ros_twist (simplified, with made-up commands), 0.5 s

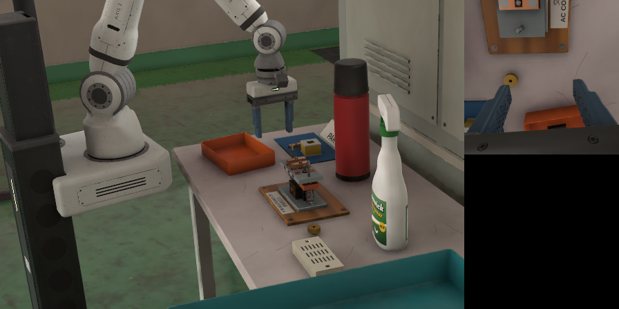R 374 -257 945, -1 1 -100, -99 14 1, 67. Camera -471 -1783 1553, 40 84 -36, 89 -46 -8

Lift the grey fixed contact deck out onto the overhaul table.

twist: {linear: {x: -0.004, y: -0.199, z: -0.016}, angular: {x: 0.00, y: 0.00, z: -0.11}}
gripper: {position: 0.067}
